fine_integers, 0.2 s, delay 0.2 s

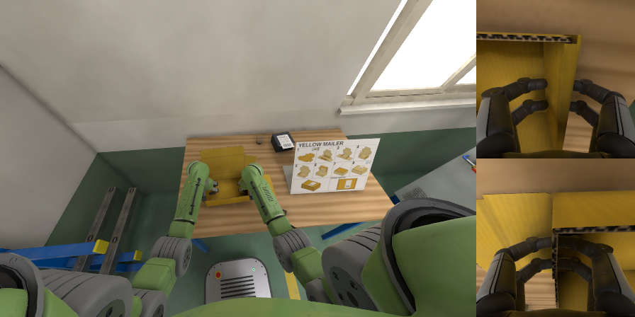R 510 -113 6, 23 1 -97, -1 100 1, 0, tips 19 -8 130, 18 6 131, -18 7 129, -18 -7 129. L 506 112 17, 10 0 -100, -2 100 0, 20, tips 18 17 128, 18 -19 128, -18 -18 128, -18 17 128. Base. Head -7 53. Camera 103 -11 827, 60 -7 -80, -12 -99 0
50994,-11270,566,-174,29064,113,0,1857,-826,13002,1842,555,13080,-1842,739,12897,-1842,-740,12916,50623,11197,1749,-283,30442,-51,2002,1815,1703,12820,1842,-1899,12768,-1842,-1820,12824,-1842,1679,12806,0,0,0,-1242,9209

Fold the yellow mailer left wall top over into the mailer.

51058,-11333,400,-112,29042,81,0,1846,382,12188,1642,-1345,11880,-1942,-1662,10706,-1942,1662,10726,50541,11596,983,-252,30525,72,0,1817,1008,12525,1842,-494,12224,-1842,-142,12130,-1842,117,12079,3,6,3,-1232,9208
